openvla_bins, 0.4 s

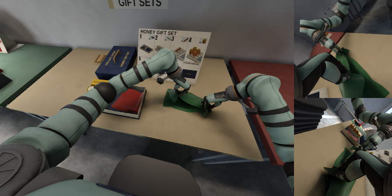R 299 48 497, 4 58 82, -96 -21 20, 0, tips 13 27 105, 17 40 105, 2 39 105. L 171 -20 512, 4 58 82, -93 -27 24, 0, tips 12 -28 104, 18 -38 104, 4 -40 104. Base. Camera 511, -4 -58 -82

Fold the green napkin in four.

134 137 130 128 128 128 0 128 128 128 128 128 128 128 128 128 125 151 135 128 128 128 0 128 128 128 128 128 128 128 128 128 128 128 128
